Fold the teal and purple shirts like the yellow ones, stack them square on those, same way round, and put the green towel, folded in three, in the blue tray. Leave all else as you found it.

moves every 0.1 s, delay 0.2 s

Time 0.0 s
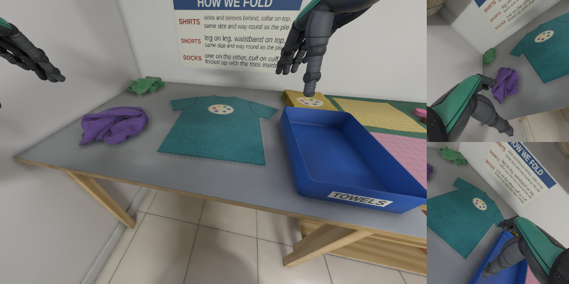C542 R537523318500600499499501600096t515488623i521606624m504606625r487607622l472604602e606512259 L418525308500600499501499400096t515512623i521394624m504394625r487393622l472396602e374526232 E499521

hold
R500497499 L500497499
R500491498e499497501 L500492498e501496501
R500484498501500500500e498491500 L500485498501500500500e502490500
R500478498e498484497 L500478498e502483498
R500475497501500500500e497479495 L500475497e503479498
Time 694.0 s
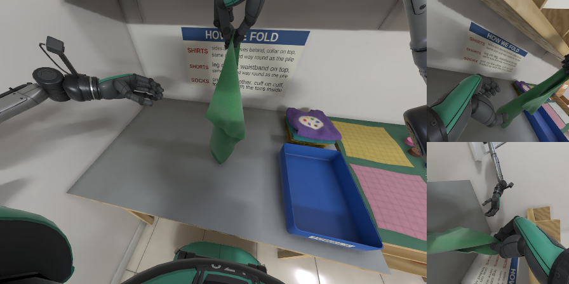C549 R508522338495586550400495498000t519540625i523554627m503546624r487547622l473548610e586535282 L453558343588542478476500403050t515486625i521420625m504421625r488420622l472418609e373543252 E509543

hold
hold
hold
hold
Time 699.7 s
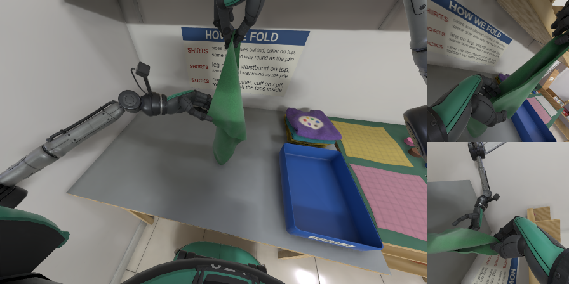C549 R508522338495586550400495498000t519540625i523554627m503546624r487547622l473548610e586535282 L496568336587538467465500406041t515481624i521425625m504425625r488424622l472422609e388565268 E509543

hold
hold
hold
hold
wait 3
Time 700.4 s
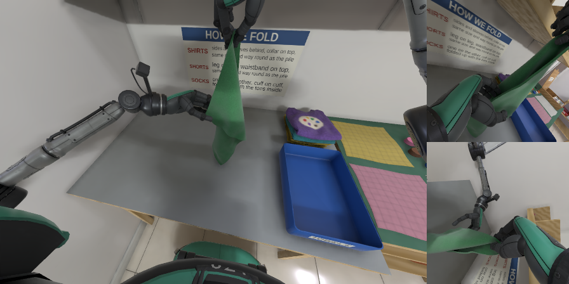C549 R508522338495586550400495498000t519540625i523554627m503546624r487547622l473548610e586535282 L496568336587538467465500406041t515481624i521425625m504425625r488424622l472422609e388565268 E509543

hold
hold
hold
hold
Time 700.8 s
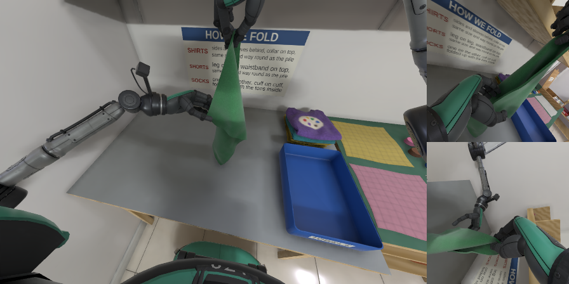C549 R508522338495586550400495498000t519540625i523554627m503546624r487547622l473548610e586535282 L496568336587538467465500406041t515481624i521425625m504425625r488424622l472422609e388565268 E509543

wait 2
Lt500495500i500505500m500505500r500505500l500505500
hold
Lm500505500r500505500l500505500
Lt500496500i500504500m500505500r500505500l500505500
Li500504500m500505500r500505500l500505500
Lt500496500i500504500m500505500r500505500l500505500
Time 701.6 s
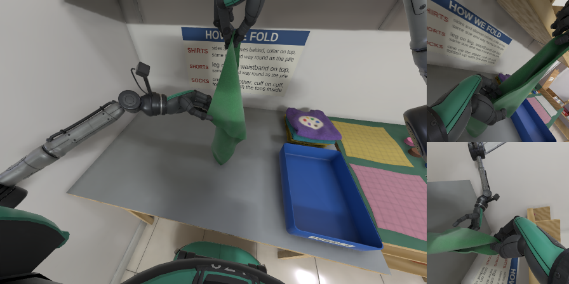C549 R508522338495586550400495498000t519540625i523554627m503546624r487547622l473548610e586535282 L496568336587538467465500406032t515476624i521430625m504430625r488429622l472428609e388565268 E509543

Lt500496500i500505500m500506500r500505500l500505500
Lt500496500i500504500m500505500r500505500l500505500
Lt500496500i500505500m500506500r500505500l500505500
Lt500496500i500505500m500506500r500505500l500505500
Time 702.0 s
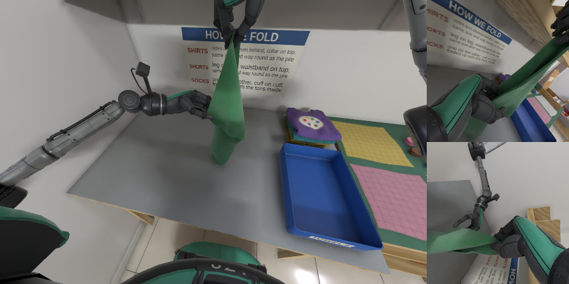C549 R508522338495586550400495498000t519540625i523554627m503546624r487547622l473548610e586535282 L496568336587538467465500406021t515472624i521435625m504437626r488436622l472434609e388565268 E509543

Lt500496500i500505500m500506500r500505500l500505500
Lt500496500i500505500m500506500r500505500l501505500
Lt500496500i500505500m500506500r500506500l501505500
Lt500496500i500505500m500506500r500506500l500505500
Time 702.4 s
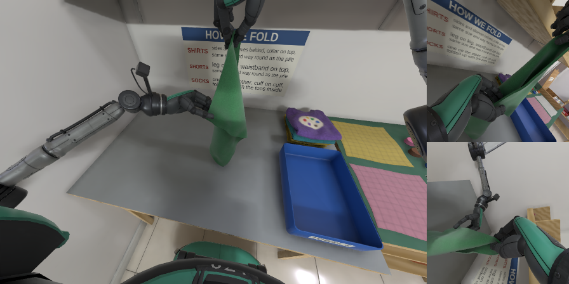C549 R508522338495586550400495498000t519540625i523554627m503546624r487547622l473548610e586535282 L496568336587538467465500406010t515467624i521441625m504444626r488442622l472440609e388565268 E509543

Lt500495500i500505500m500506499r500506500l500505500
Lt500495500i500505500m500505499r500506500l500505500
Lt500494500i500506499r500505500l500505500
Lt500493499i500507498
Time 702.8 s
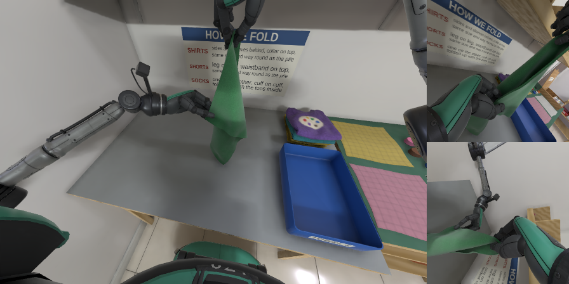C549 R508522338495586550400495498000t519540625i523554627m503546624r487547622l473548610e586535282 L496568336587538467465500406001t515464625i521446626m504450626r488449622l472446609e388565268 E509543

Lt500490497i499506498m501505498
Lt502477491i498513495m501509496
Lt503467484i497519492m501512494
Lt504464482i498520491m501512493
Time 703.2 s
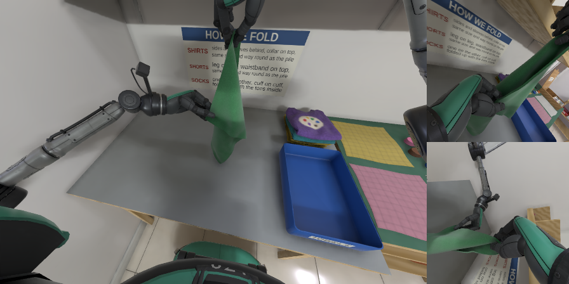C549 R508522338495586550400495498000t519540625i523554627m503546624r487547622l473548610e586535282 L496568336587538467465500406000t515463625i522448626m504450627r488453622l472451609e388565268 E509543

hold
hold
Lt503466483
hold
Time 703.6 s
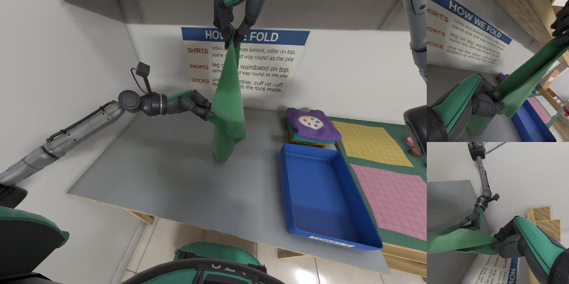C549 R508522338495586550400495498000t519540625i523554627m503546624r487547622l473548610e586535282 L496568336587538467465500406000t517461625i521449626m505451626r488453622l472451609e388565268 E509543

hold
hold
hold
hold
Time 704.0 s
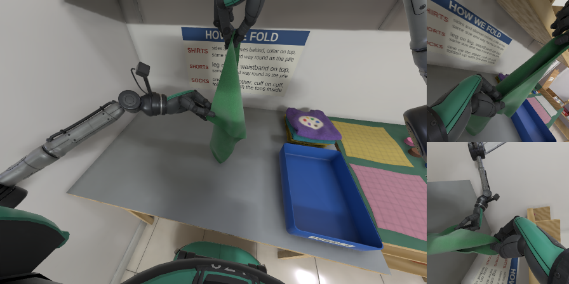C549 R508522338495586550400495498000t519540625i523554627m503546624r487547622l473548610e586535282 L496568336587538467465500406000t517461625i521448626m506451626r488453622l472451609e388565268 E509543

hold
hold
hold
hold
hold
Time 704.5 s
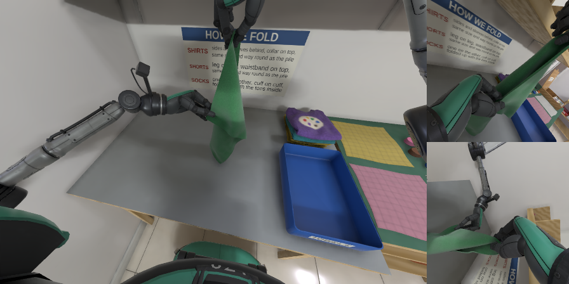C549 R508522338495586550400495498000t519540625i523554627m503546624r487547622l473548610e586535282 L496568336587538467465500406000t517461625i521448626m506451626r488453622l472451609e388565268 E509543

hold
R500500500499503501500 L497498501501501501500
R501500500498506501500 L493495502503501503500
R501500500497509502500 L487492504504501506500
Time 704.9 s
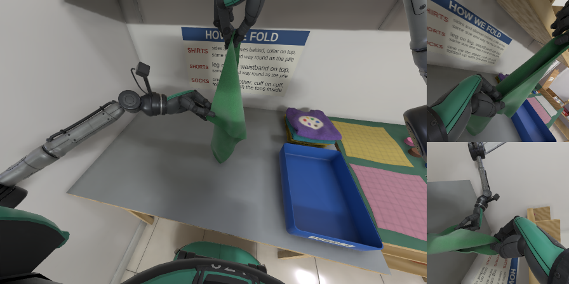C549 R508522338495586550400495499000t519540625i523554627m503546624r487547622l473548610e586535282 L496568336586538467464500407000t517461625i521448626m506451626r488453622l472451609e388565268 E509543

R501499500497512502500 L484490504505501508500
R500500500497513503500 L482489505506501508500
R500500499496513503500 L482489505506501508500
R500500500496513503500e502494499 L483489505506501508500e494485501
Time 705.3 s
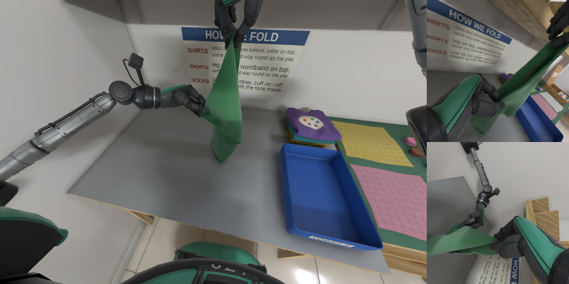C549 R508522338500588547401492515000t519540625i523553627m503546624r487547622l473548610e586534282 L490564338582548469463503407000t517461625i521448626m506451626r488453622l472451609e386560268 E509543

R501499500496514502500 L483489505506501509500
R501499500496514502500 L484488505506502509500
R500500499496513503500 L485487505506502509500
R500500500497513504500 L486486504506501509500
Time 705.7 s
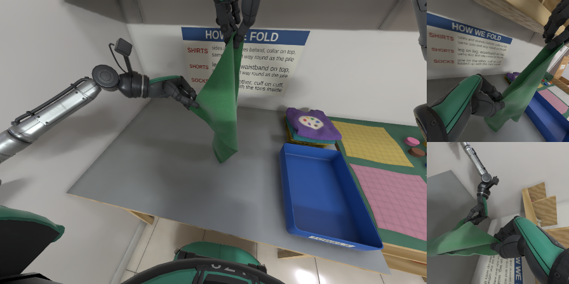C549 R509522338505591541406490534000t519540625i523553627m503546623r487547622l473548610e587532281 L482561340575560472461506408000t517461625i521448626m506451626r488453622l472451609e383555269 E509543

R501500500497513505500 L486486504507501510500
R502500500496513505500 L487484503508501510500
R501500500496512505500 L487483503509501510500
R501500500497512505500t501534483 L488482502509501510500
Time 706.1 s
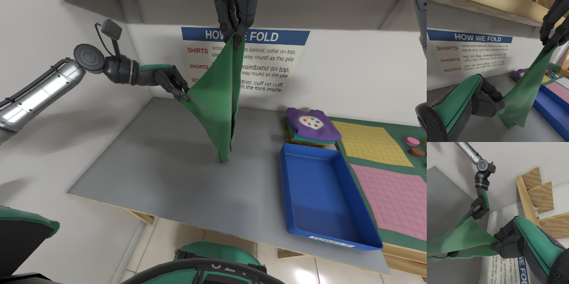C549 R509522338506593535415487551000t518540625i523553627m503546623r487547622l473548610e587532281 L476555342566572477458510410000t517461625i521448626m506451626r488453622l472451609e383551270 E509543

R501500500497513506500 L488482503509501510500
R501500500496513506500 L489481502508501510500
R501500501496513505500 L490481502508501510500
R501500501497512505500 L492481502508501510500
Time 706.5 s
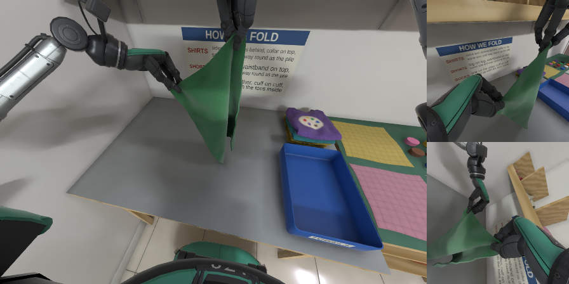C549 R509523337505596529426483566000t518540625i523553627m503546623r487547622l473548610e587531281 L471549343555582486455514412000t517461625i521448626m506451627r488453622l472451609e382547271 E509543

R501500500497512505500 L493481501508500510500
R502500499498513506500 L495480500509499510500
R502500499499513506500 L497479500509499510500
R502500499500513506500 L498479500509498510500
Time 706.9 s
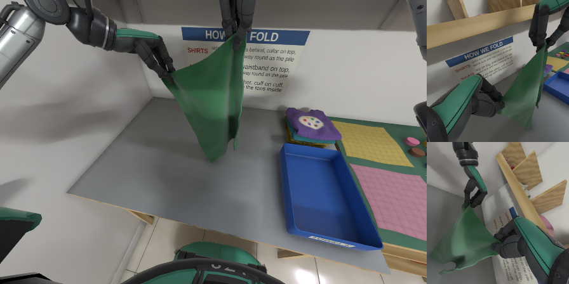C549 R510523337502597524440482578000t518540625i523553627m503546623r487547622l473548610e586531282 L468541344543590496453518414000t517461625i521448626m506451627r488453622l472451609e383544273 E509543

R502500500500513506500 L498479500509498510500
R501500500501513506500 L498479499509498510500
R501500500501513506500 L498478499509498510500
R501500499500513506500 L498478499509498510500
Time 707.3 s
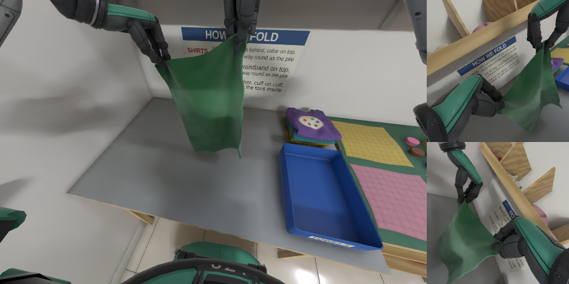C549 R510523338499597525457477588000t517540625i523553627m503546623r487547622l473548610e586532281 L466533345530595508452522415000t517460625i521448626m506451627r488453622l472451609e386541277 E509543

R502500499500512506500 L499479499509498510500
R501501499500510505500 L499483499507499509500
R501501500500507503500 L499487499505499507500
R500500500500504502500
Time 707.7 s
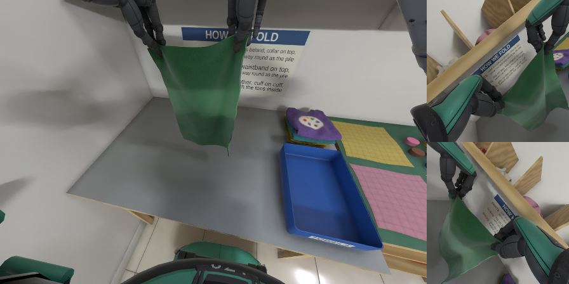C549 R511523337495596526475474593000t517540625i523553627m503547623r487547622l473548610e586532282 L465525345516597520451526417000t517460625i521448626m506450627r488453622l472451609e388538281 E509543

R500499500
L500500500
hold
hold
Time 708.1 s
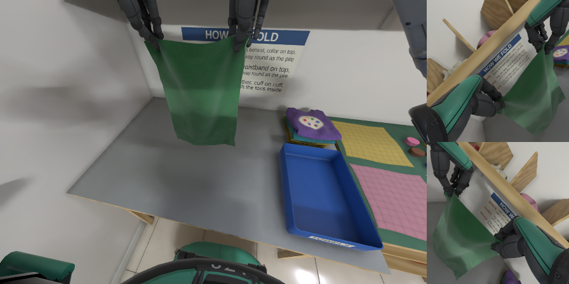C549 R511523337494596526478473594000t517540625i523553627m503547623r487547622l473548610e586533282 L465524345513597522450526417000t517460625i521448626m506450627r488453622l472451609e389537282 E509543

L500500500501500500500
hold
hold
L500499499
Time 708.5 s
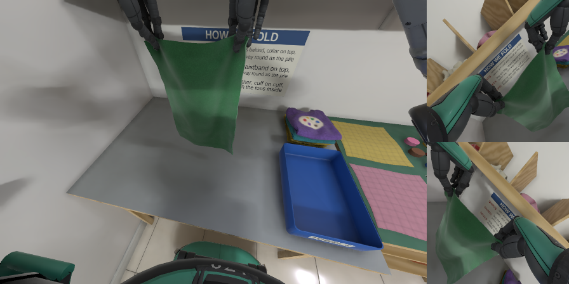C549 R511523337494596526478473594000t517540625i523553627m503547623r487547622l473548610e586533282 L465524345513596523450526417000t517460625i521448626m506450627r488453622l472451609e389537282 E509543

hold
hold
hold
hold
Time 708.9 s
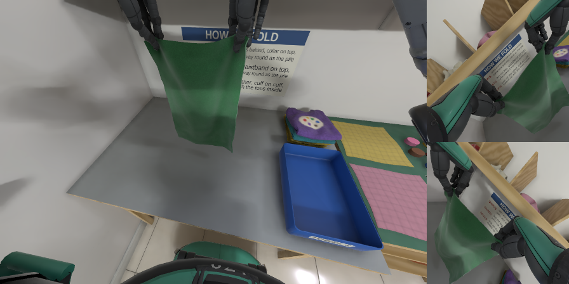C549 R511523337494596526478473594000t517540625i523553627m503547623r487547622l473548610e586533282 L465524345513596523450526417000t517460625i521448626m506450627r488453622l472451609e389537282 E509543

hold
hold
hold
hold
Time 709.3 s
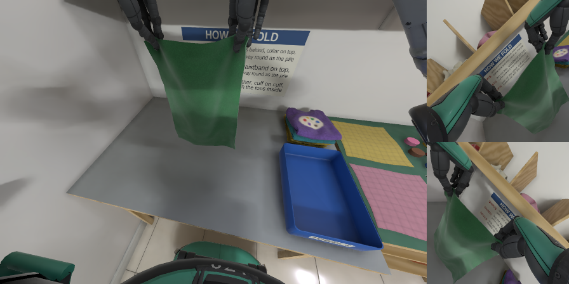C549 R511523337494596526478473594000t517540625i523553627m503547623r487547622l473548610e586533282 L465524345513596523450526417000t517460625i521448626m506450627r488453622l472451609e389537282 E509543

hold
hold
hold
hold
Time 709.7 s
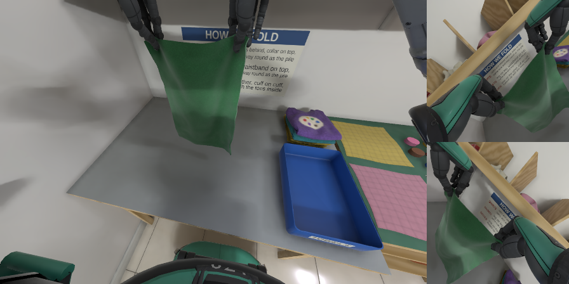C549 R511523337494596526478473594000t517540625i523553627m503547623r487547622l473548610e586533282 L465524345513596523450526417000t517460625i521448626m506450627r488453622l472451609e389537282 E509543

hold
hold
hold
hold
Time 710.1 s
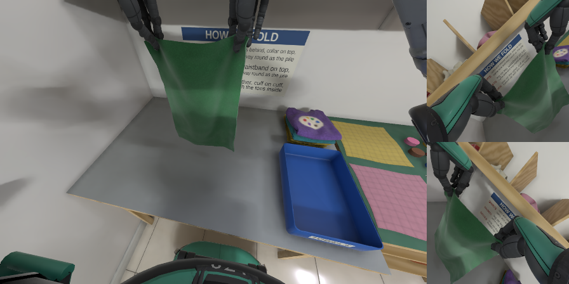C549 R511523337494596526478473594000t517540625i523553627m503547623r487547622l473548610e586533282 L465524345513596523450526417000t517460625i521448626m506450627r488453622l472451609e389537282 E509543

hold
hold
hold
hold
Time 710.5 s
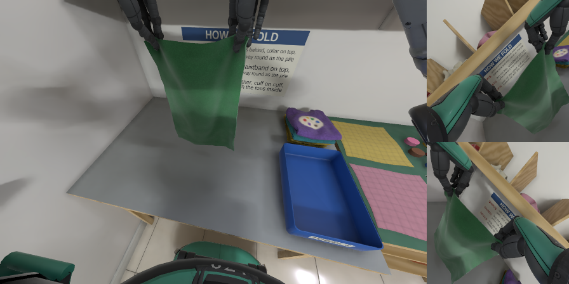C549 R511523337494596526478473594000t517540625i523553627m503547623r487547622l473548610e586533282 L465524345513596523450526417000t517460625i521448626m506450627r488453622l472451609e389537282 E509543

hold
hold
hold
hold
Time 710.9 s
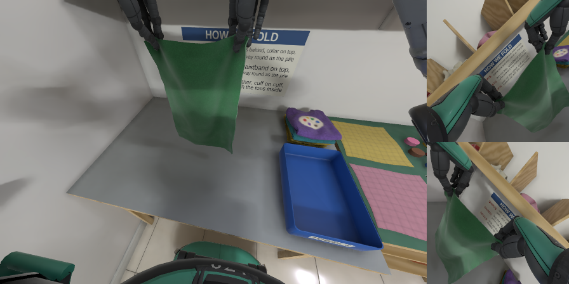C549 R511523337494596526478473594000t517540625i523553627m503547623r487547622l473548610e586533282 L465524345513596523450526417000t517460625i521448626m506450627r488453622l472451609e389537282 E509543

hold
hold
hold
hold
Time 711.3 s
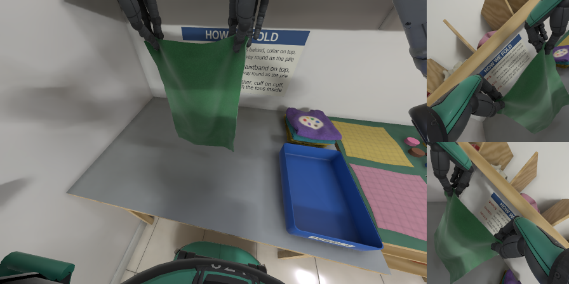C549 R511523337494596526478473594000t517540625i523553627m503547623r487547622l473548610e586533282 L465524345513596523450526417000t517460625i521448626m506450627r488453622l472451609e389537282 E509543

hold
E511502
E535507
E569514
E604522
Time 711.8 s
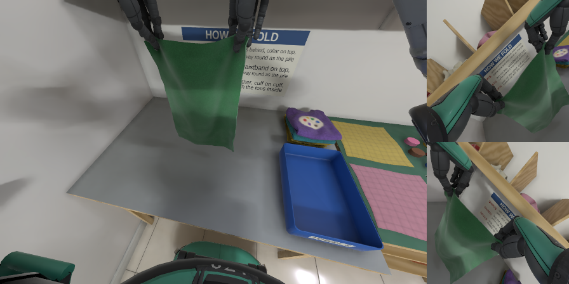C549 R512523337495596526480473594000t517540625i523553627m503547623r487547622l473548610e587533280 L467523346514596522449526418000t517460625i521448626m506450627r488453622l472451609e390537284 E510543

E632528
E650531
E656532
E650531
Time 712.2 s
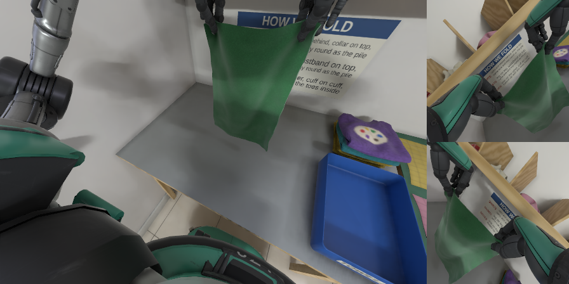C553 R555522324505596526519473595000t517540625i523553627m503547623r487547622l473548610e601531242 L517522350522596515421526445000t517460625i521448626m506450627r488453622l472451609e422535323 E533548

E632528
E603522
E566514
hold
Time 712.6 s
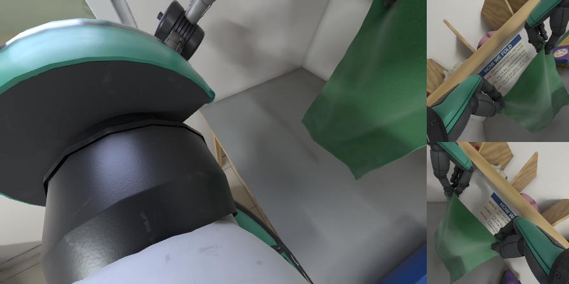C557 R601520276519596518569473567000t517540625i523553627m503547623r487547622l473548610e592529183 L583520319526596500404526499000t517460625i521448626m506450627r488453622l472451609e490533351 E568555

hold
hold
hold
hold
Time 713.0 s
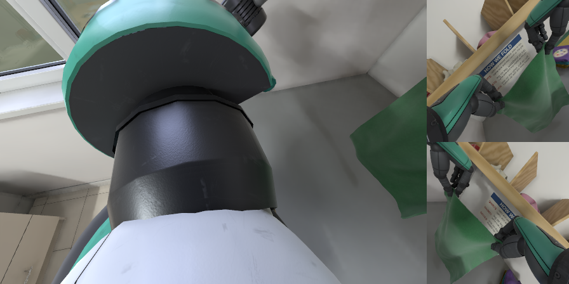C558 R607520259522596515579473555000t517540625i523553627m503547623r487547622l473548610e583529168 L598520304526596496405526516000t517460625i521448626m506450627r488453622l472451609e511533352 E577557

hold
E499500
E486497
E459492
E424486
E392480
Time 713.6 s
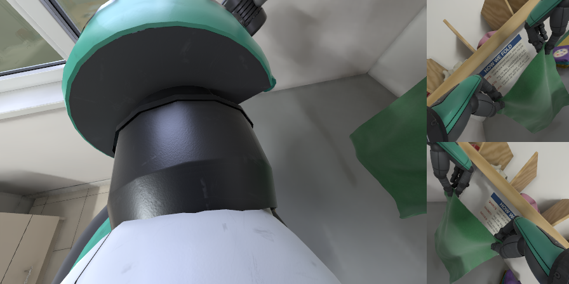C558 R606520263521596516577473558000t517540625i523553627m503547623r487547622l473548610e586529172 L594520308526596497404526512000t517460625i521448626m506450627r488453622l472451609e506533352 E575557

E372476
E369475
E385478
E417484
